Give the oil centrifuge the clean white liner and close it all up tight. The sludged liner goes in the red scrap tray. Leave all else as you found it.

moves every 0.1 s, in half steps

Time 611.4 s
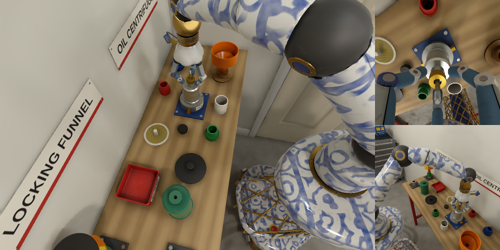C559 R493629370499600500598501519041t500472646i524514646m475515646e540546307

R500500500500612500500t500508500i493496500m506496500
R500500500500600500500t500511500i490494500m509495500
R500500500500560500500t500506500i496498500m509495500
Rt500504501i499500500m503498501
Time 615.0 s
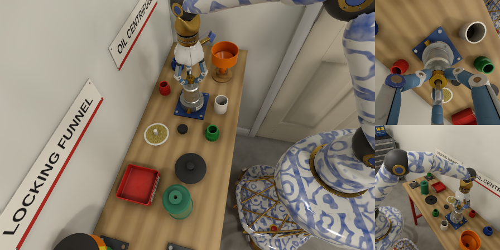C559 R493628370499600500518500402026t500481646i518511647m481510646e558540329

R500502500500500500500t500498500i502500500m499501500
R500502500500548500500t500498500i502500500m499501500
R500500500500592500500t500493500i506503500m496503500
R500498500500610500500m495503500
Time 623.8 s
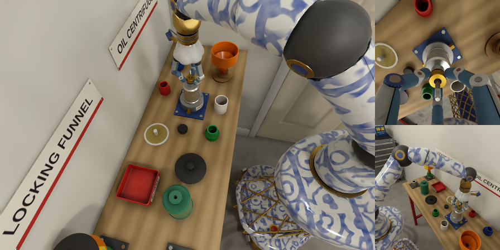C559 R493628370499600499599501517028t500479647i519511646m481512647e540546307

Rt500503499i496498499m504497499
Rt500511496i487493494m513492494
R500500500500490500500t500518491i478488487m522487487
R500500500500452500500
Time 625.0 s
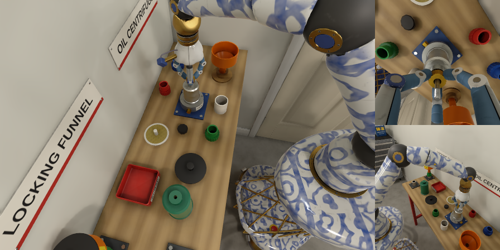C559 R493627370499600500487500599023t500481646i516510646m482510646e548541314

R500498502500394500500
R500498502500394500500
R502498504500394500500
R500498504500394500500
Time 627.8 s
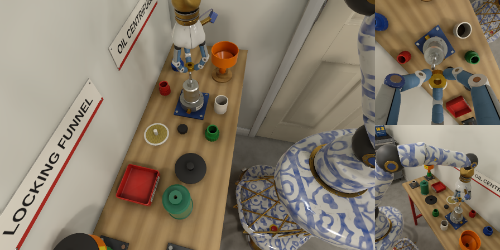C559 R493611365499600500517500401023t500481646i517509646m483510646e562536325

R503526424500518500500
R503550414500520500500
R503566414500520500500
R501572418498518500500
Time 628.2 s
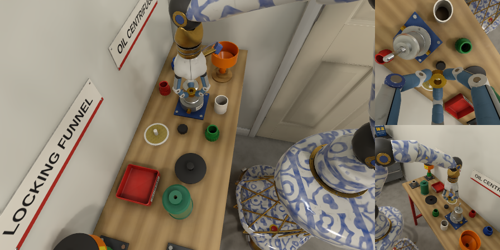C559 R494623347499600500502500400023t500481646i517509646m483511646e565532317

R501578426498518500500
R501586434500520500500
R501592442500520500500e468512484
R501594450500518500500
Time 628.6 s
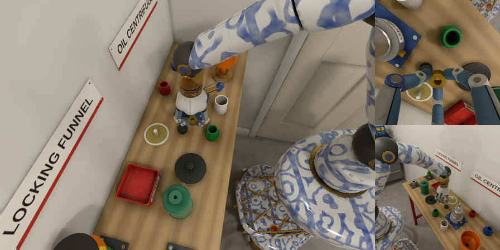C559 R494642333499600500488500401023t500481646i517509646m483511646e560533313

R500594464500516500500
R502586478500514500500
R502564490500510500500
R500538496
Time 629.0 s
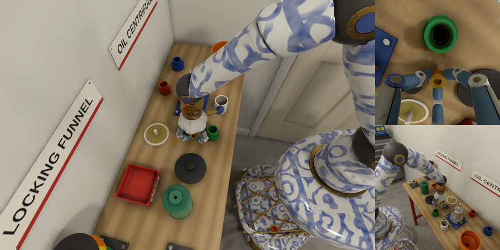C559 R494657329500600500479500402023t500481646i517509646m483511646e551538314

R500516500
Rt500515493i480488488m520489488
Rt500512494i484490491m517491491
R500500500
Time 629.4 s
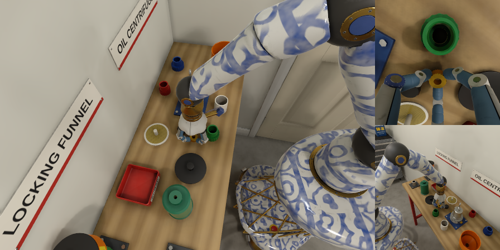C559 R494660329500600500479500402023t500481646i517509646m483511646e550539314

R500502500
R502508500t500513494i483491491
R502514500
R502516500
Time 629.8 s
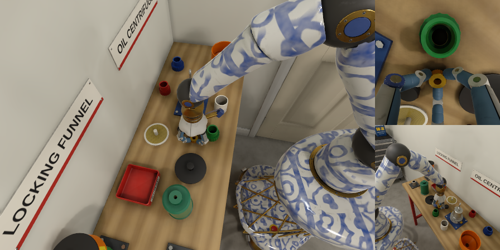C559 R494662329500600500479500402024t500480646i517509646m483510646e549540314

R502512500t500509496i488494494m512493494
Rt500503499i496498499m504498499
R500502500t500499500i501500500m500501500
Rt500499500i501500500m499501500
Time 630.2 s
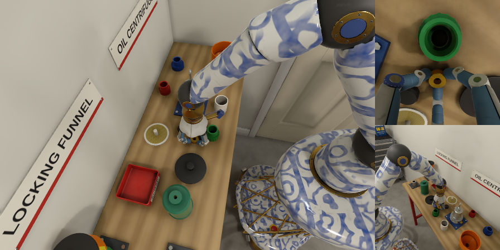C559 R495663329499600500479500402026t500479646i518510646m482511646e549541315

Rt500498500i502501500m498501500
Rt500498500i502501500m498501500
Rt500493500i506504500m494503500
Rt500491500i508506500m492505500
Rt500490500i509506500m491505500
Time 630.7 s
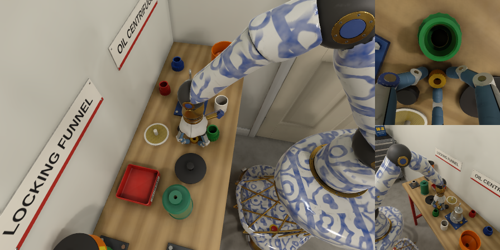C559 R495663329499600500479500402039t500472646i524513646m476514646e549541315

Rt500492501i508505501m492504501
R500494500t500491500i509506501m491505501
R500482500t500486500i513508501m487507501
R500458502500502500500t500488500i512507500m488507500
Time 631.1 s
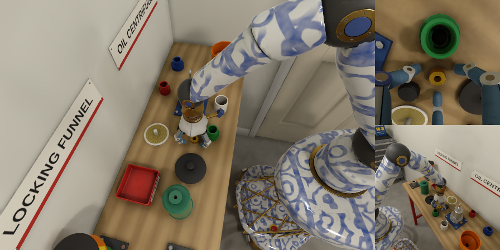C559 R495660329500600500479500402065t500459646i535520647m465520647e550540314

R500428504t500493500i507504500m493504500
R500406510500504500500t500499500i502501500m498501500
R502398518498506500500
R502396528498508500500
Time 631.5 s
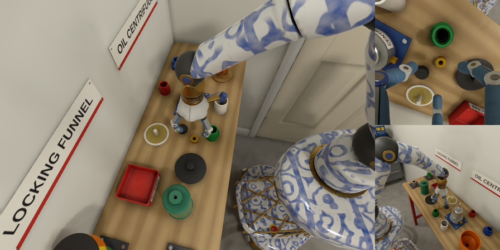C559 R495640332499600500475499403074t500455646i539523647m461522647e559533312

R500398540500508500500
R499402552500508498500
R499408562500508498500
R497418572500508500500
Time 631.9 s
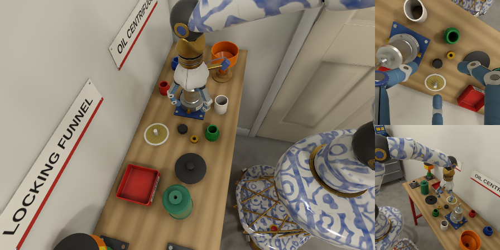C559 R494621342499600500470500405074t500455646i539523647m461522647e565530312

R497428582500508500500
R497444592500508498500
R497464598500508498500
R497492588500508500500
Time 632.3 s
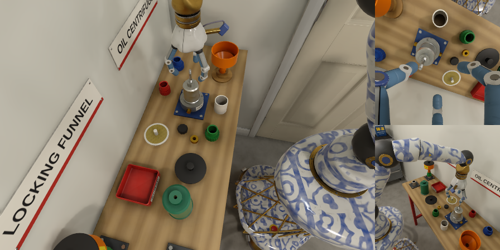C559 R494609363499600500464499407074t500455646i539523647m461522647e563533319

R497522564500508500500
R498552536500508500500
R498580514502506500500
R500596504502504500500
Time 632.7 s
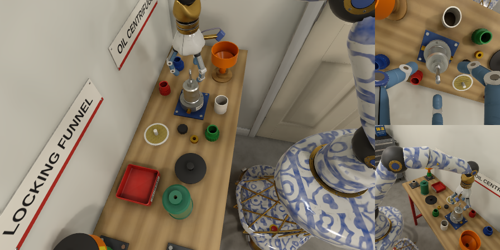C559 R493622370500600499459499409074t500455646i539523647m461522647e558538325

R500598500
R500584500t500505500i496497500m504498500
R500558500t500510500i491495500m509495500
R500532500t500512500i490494500m510494500
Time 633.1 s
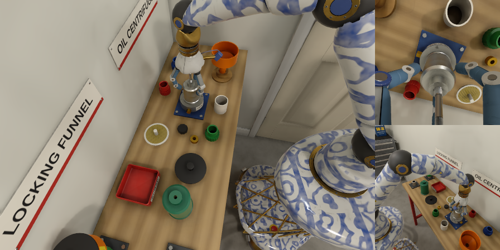C559 R493638370500600499459499409062t500462646i534520647m466520647e555542327

R502516500t500508499i489494498m511494498
Rt500520493i474485489m526485489
R500500500500502500500t500531485i461477476m540477476
R500500500t500532485i460477475m541477474
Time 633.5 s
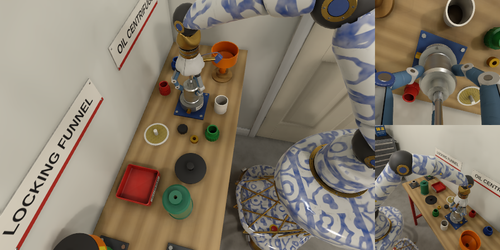C559 R493639370500600500458499409051t500468645i530517646m470517646e554542328

Rt500530486i461478476m539478476
Rt500529487i462479477m538479477
R500494500t500528488i463480479m537480479
R500480500t500527488i464480479
R500466500m536480479
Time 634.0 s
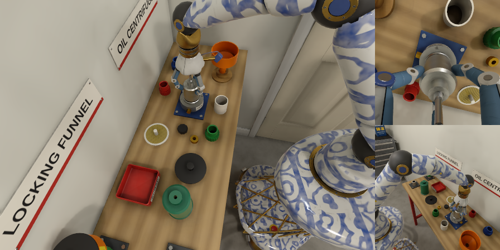C559 R493637370500600500458499409051t500468645i530517646m470517646e555542327

R502452500i464481480
R502444500
R500440500
R500438500
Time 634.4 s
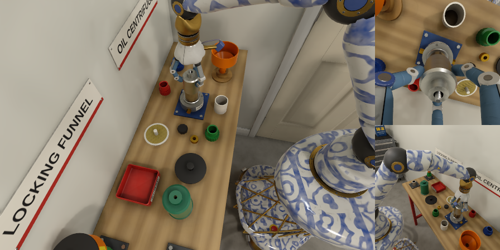C559 R493626370499600500458500409051t500468645i530517646m470517646e557539325

R500430500
R502420500
R500410500
R498414496500502500500
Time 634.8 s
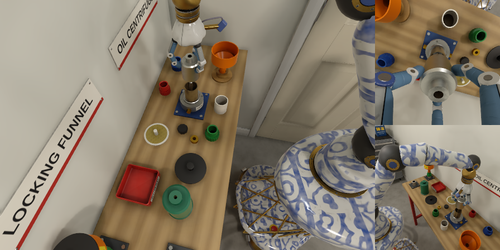C559 R493609370499600500458500409051t500468645i530517646m470517646e560536324

R496434488500506500500
R488462474500508500500
R477492452500510500500
R467518432500510500500
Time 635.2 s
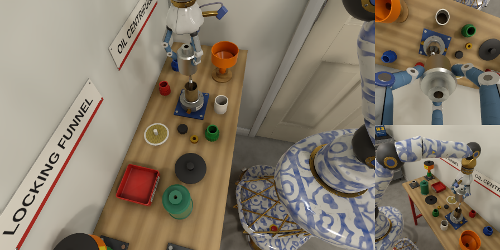C559 R491600364499600500453500412051t500468645i530517646m470517646e560535320

R461538422500512500500
R459552420498512500500
R461558420498512500500
R463562422500510500500
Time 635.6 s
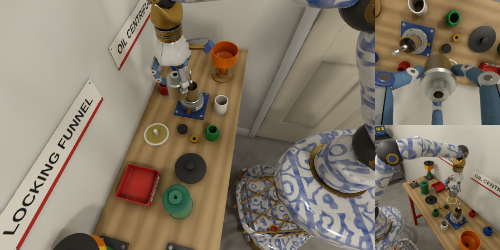C559 R482610347500600500445499416051t500468645i530517646m470517646e556535315

R463564422500510500500
R463566426500512502500
R465570428500512502500
R467572430500512500500
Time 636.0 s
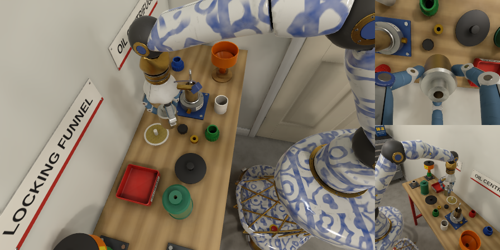C559 R474625330499600500438500421051t500468645i530517646m470517646e550538310

R467574432500512500500
R469576438500510502500
R475576448498508502500
R482566464498506502500
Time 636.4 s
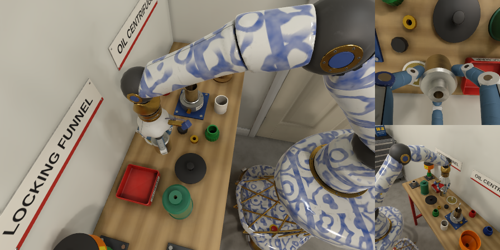C559 R468642316500600500432500426051t500468645i530517646m470517646e541545306

R492546482500504500500
R498526494500502500500
R500510500
Rm537481479
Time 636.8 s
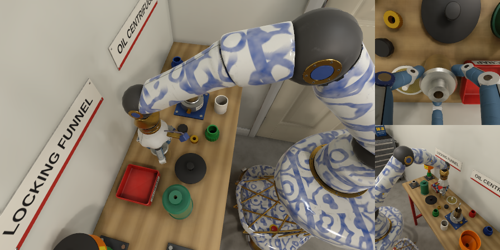C559 R467649314500600500431500428051t500468645i530517646m470517646e538548305

R500498500
hold
R500502500
R502510500
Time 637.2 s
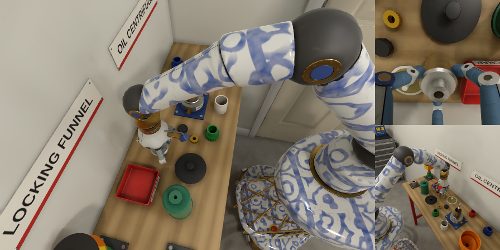C559 R467650314500600500431499428051t500468645i530517646m470517646e538548305

R504516500t500526489i463482480
R502512500
R500508500t500515495i478489491m522488491
Rt500501500i498499500m502499500
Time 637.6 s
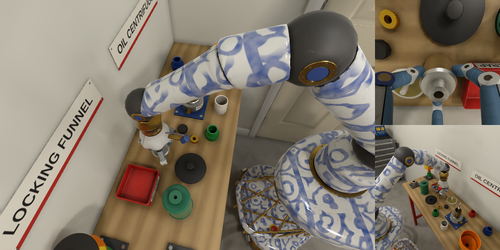C559 R467652314500600500431499428052t500468645i530517646m470517646e537549305

R500502500t500499500i501500500m500501500
Rt500499500i501500500m499501500
Rt500499500i501500500m499501500
Rt500498500i501501500m499501500
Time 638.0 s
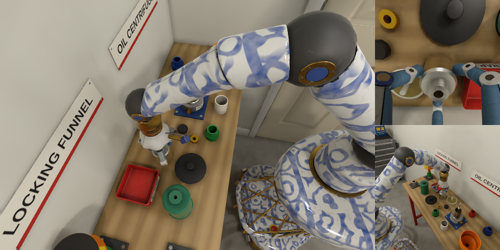C559 R467652314499600499431499428057t500465646i532518646m468519646e537549305

Rt500491500i506504500m494504500
Rt500491500i507505500m494504500
Rt500493501i505503500m495503500
hold
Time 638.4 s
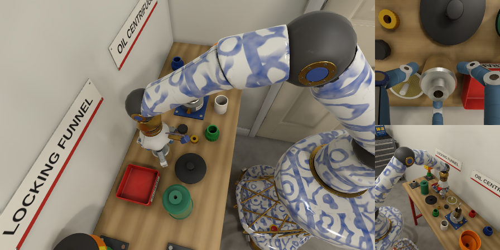C559 R467652314500600500431499428072t500456646i538522646m462522646e537549305

R502494500
R502484500
R500466500t500505500i496498500m504497500
R500440500t500508499i491495499m509494499
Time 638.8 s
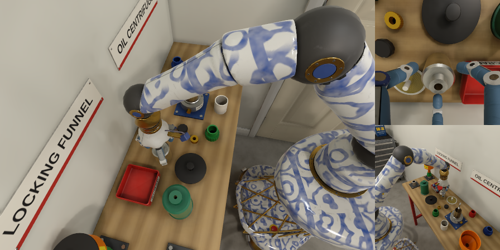C559 R467647314499600500431499428068t500458647i537521646m463521646e539547305

R504424508t500501500i499500500m501499500
R514418524t500504499i495497499m505497499
R521420544t500499501i501501501m498501501
R529426562
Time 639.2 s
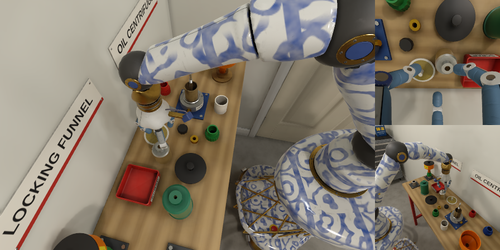C559 R471630321499600500431499428061t500461647i533519646m467519646e546541306

R535434572
R539442578i501500500
R539448582
R541452584
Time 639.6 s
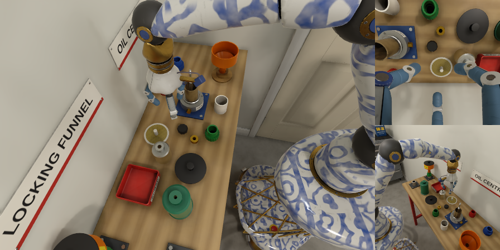C559 R479617338499600499431499428063t500460647i534520647m466520647e553536311

R541458586
R543464589500498500500
R543472591
R543482591
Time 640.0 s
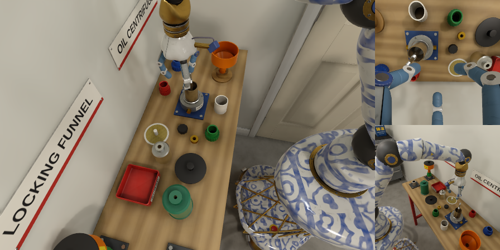C559 R488610358499600499432499427063t500460647i534520647m466520647e558535317

R539496580
R529514560
R518534538
R506556518
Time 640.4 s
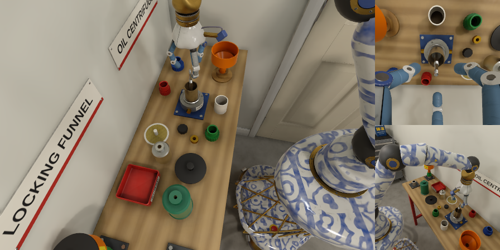C559 R493615369499600499432499427063t500460647i534520647m466520647e559537323

R502562506
R500548500
R500528498
R500514498
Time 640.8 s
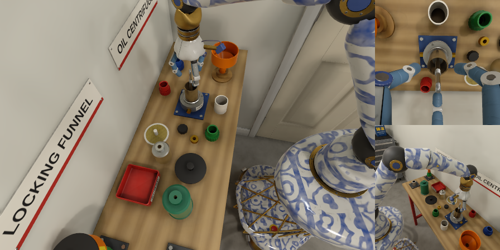C559 R493624370499600499432499427063t500460647i534520647m466520647e557538324

hold
hold
R498514500
R498530500
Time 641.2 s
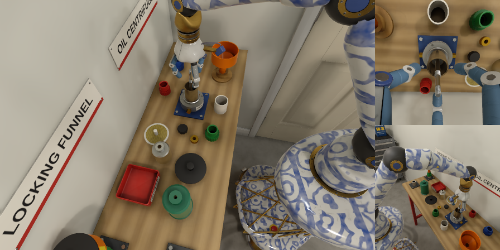C559 R493627370499600500432499427063t500460647i534520647m466520647e557539324

R498544502
R498550502
R500548500
R500540500t500504500i498499500m503498500e486510500
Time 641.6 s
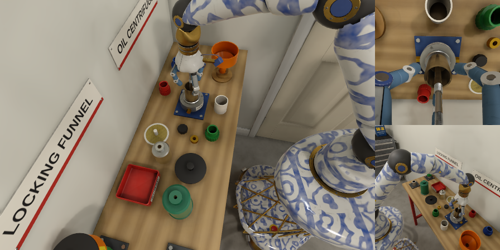C559 R493637370499600499432499427063t500460647i534520647m466520647e554541326

R500526500t500504499i496498499m504498499
R498514500t500508498i492495498m509495498
R500504500t500502500i499499500m502499500
Rt500499501m499501501
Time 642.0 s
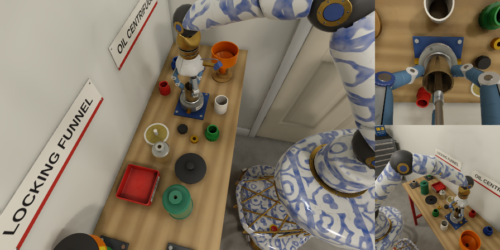C559 R493640370499600500431499427051t500466646i530517646m471516646e553543326

Rt500497501m497502501
Rt500503500i498499501m502499500
R500500500t500506500i496498501m505497500
Ri496498500
Rt500505500i495497500m504497500
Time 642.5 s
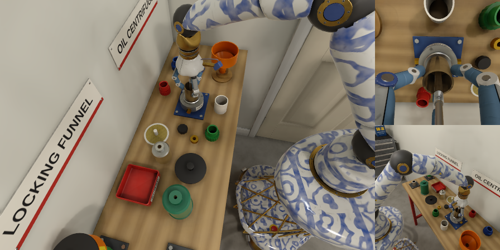C559 R493640370499600500431499427049t500469647i529516647m472516647e553543326

Rt500503499i496498499m503498499
Rt500506498i492496497m508496497
Rt500507497i491495496m509495496
hold
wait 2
